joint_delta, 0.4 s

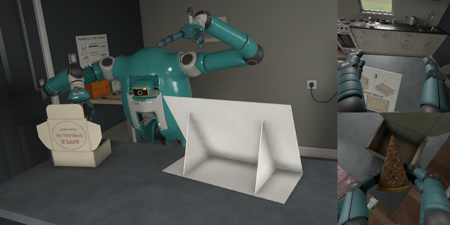R joints 60 64 -33 128 68 -81 125, 468 -154 136, 45 31 -84, 56 -83 0, 41, tips 0 -30 145, 12 26 146, -12 31 146. L joints 49 91 3 120 -112 64 -47, 528 337 434, 94 -13 -31, -13 -99 2, 126, tips 0 75 145, 12 -74 147, -12 -74 147. Torso joints 468. Base. Camera 1510 636 471, -91 -33 -26, -32 94 -9

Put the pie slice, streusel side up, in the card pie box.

R509489494469511510457485t500506499i500497499m500494499 L500499499499500499499500t500498500i500502500m500502500 B500500500
